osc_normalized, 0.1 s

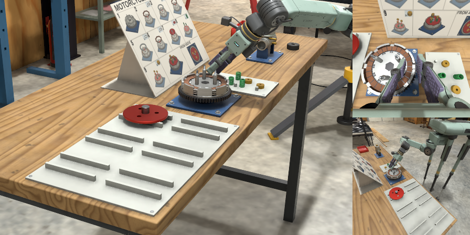R 693 165 86, 60 25 -76, 39 -92 1, 26. Base. Camera -447 1326 626, 69 -61 -40, -66 -75 2

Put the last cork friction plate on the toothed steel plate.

[-0.002, 0.059, 0.097, 0.000, -0.001, 0.046, 0.40, 0.000, 0.000, 0.000]
